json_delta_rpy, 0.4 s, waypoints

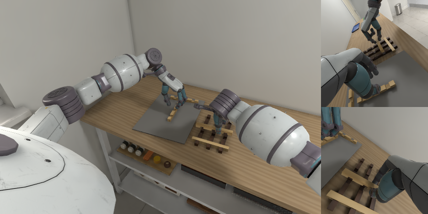R 845 -103 66, 2 1 -100, 100 -3 2, 2, tips 22 43 153, 24 74 155, 9 55 78. L 913 150 91, -3 -1 -100, -5 100 -1, 28, tips 21 -34 153, 33 -82 154, 9 -82 154. Base. Camera 129 -189 710, 71 37 -60, 43 -90 -6

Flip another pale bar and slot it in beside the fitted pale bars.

{"right": {"position": {"x": 0.3, "y": -0.1, "z": -14.3}, "rotation": {"roll": 0.0, "pitch": 0.2, "yaw": 0.1}, "grip": 0.00, "thumb": {"thumb_x": 2.0, "thumb_y": 10.1, "thumb_z": -3.0}, "index": {"index_x": 1.5, "index_y": -10.8, "index_z": -3.3}, "middle": {"middle_x": 0.0, "middle_y": -0.8, "middle_z": 0.5}}, "left": {"position": {"x": -1.8, "y": 1.4, "z": -23.6}, "rotation": {"roll": 1.1, "pitch": -2.2, "yaw": -2.5}, "thumb": {"thumb_x": 0.1, "thumb_y": -0.1, "thumb_z": 0.0}, "middle": {"middle_x": 0.0, "middle_y": -0.1, "middle_z": 0.0}}}
